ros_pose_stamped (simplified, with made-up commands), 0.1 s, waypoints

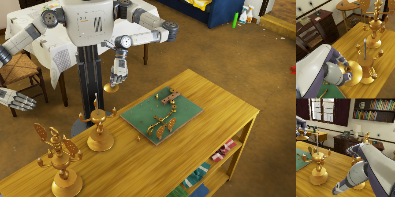R 550 -425 1178, 2 69 -72, 79 44 44, 96, tips 15 -12 123, 21 106 124, 4 106 125, -13 107 122, -28 104 102. L 549 -9 1180, -3 -37 -93, -100 9 0, 8, tips 15 -30 124, 17 -60 126, 7 -45 63, -10 -43 56, -22 -42 51. Base. Camera 1721 -324 2156, -68 31 -66, 38 93 4
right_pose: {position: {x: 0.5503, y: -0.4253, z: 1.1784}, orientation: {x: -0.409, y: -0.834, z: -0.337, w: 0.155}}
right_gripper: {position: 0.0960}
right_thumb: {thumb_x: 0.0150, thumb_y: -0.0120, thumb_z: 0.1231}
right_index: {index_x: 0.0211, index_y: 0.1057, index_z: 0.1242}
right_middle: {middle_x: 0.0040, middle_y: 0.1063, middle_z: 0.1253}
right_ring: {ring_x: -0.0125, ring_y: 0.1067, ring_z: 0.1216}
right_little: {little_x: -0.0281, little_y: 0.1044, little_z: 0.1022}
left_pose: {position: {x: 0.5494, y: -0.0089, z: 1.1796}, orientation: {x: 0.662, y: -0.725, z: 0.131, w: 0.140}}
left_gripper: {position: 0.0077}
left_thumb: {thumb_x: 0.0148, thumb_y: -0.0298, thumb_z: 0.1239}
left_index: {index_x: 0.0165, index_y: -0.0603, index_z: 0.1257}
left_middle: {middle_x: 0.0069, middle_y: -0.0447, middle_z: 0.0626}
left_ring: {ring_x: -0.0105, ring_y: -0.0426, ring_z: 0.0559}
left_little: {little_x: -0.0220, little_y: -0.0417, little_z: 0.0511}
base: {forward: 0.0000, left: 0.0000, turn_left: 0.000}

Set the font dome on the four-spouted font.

right_pose: {position: {x: 0.5508, y: -0.4255, z: 1.1781}, orientation: {x: -0.412, y: -0.835, z: -0.331, w: 0.154}}
left_pose: {position: {x: 0.5845, y: -0.0555, z: 1.2296}, orientation: {x: 0.664, y: -0.723, z: 0.133, w: 0.139}}
left_gripper: {position: 0.0000}
left_thumb: {thumb_x: 0.0177, thumb_y: -0.0448, thumb_z: 0.1198}
left_index: {index_x: 0.0183, index_y: -0.0443, index_z: 0.1194}
left_middle: {middle_x: 0.0069, middle_y: -0.0447, middle_z: 0.0625}
left_ring: {ring_x: -0.0098, ring_y: -0.0421, ring_z: 0.0564}
left_little: {little_x: -0.0213, little_y: -0.0408, little_z: 0.0518}
base: {forward: 0.0002, left: 0.0004, turn_left: -0.001}
